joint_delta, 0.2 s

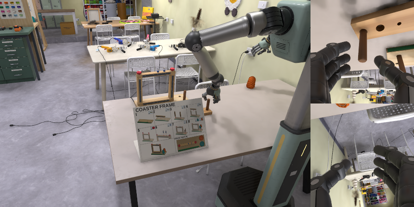R joints 65 58 -74 92 -50 -24 25, 681 -337 1077, 57 8 -82, 5 99 13, 39, tips 0 -29 145, 23 28 146, 0 28 147, -23 28 146. L joints 57 69 -124 117 7 -35 -13, 378 275 878, 46 -19 -87, 39 92 1, 41, tips 0 30 145, 23 -29 147, 0 -29 147, -23 -29 147. Torso joints 928. Base. Camera -767 1079 1594, 83 -28 -49, -32 -95 1

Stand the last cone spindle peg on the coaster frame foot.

R500500500500500500500501t500501500i500500500m500500500r500500500 L495486503483501504506501t500500500i500500500m500500500r500499500 B500500500
